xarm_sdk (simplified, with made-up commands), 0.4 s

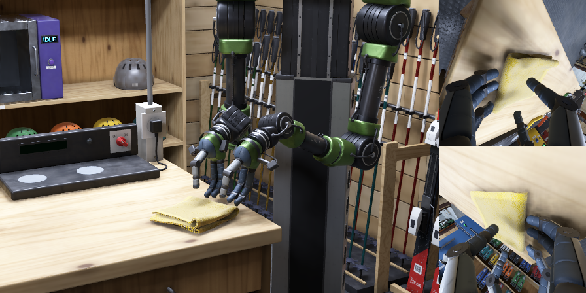R 523 -186 953, 61 -2 -79, -73 37 -57, 47, tips 0 -33 145, 12 31 146, -12 31 146. L 560 -107 952, 46 -31 -83, 82 -20 53, 47, tips 0 32 146, 12 -31 146, -12 -31 146. Camera 2268 363 1561, -93 -27 -26, -28 96 0
right.set_servo_cartesian([523.0, -186.5, 952.6, -144.0, 12.3, -108.3])
right.set_gripper_position(317)
right.move_thumb(0.0, -32.8, 145.1)
right.move_index(11.5, 31.4, 146.3)
right.move_middle(-11.5, 31.3, 146.4)
left.set_servo_cartesian([559.6, -107.1, 951.8, 147.4, 9.3, 70.3])
left.set_gripper_position(314)
left.move_thumb(0.0, 32.4, 145.5)
left.move_index(11.5, -31.4, 146.2)
left.move_middle(-11.5, -31.3, 146.4)

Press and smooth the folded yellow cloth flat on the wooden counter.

right.set_servo_cartesian([521.5, -185.3, 994.4, -144.0, 12.4, -108.3])
right.set_gripper_position(334)
right.move_thumb(0.0, -33.0, 145.0)
right.move_index(11.5, 33.3, 146.2)
right.move_middle(-11.5, 32.6, 146.3)
left.set_servo_cartesian([557.9, -107.1, 993.2, 147.4, 9.3, 70.3])
left.set_gripper_position(339)
left.move_thumb(0.0, 33.8, 145.5)
left.move_index(11.5, -33.3, 146.2)
left.move_middle(-11.5, -33.4, 146.4)
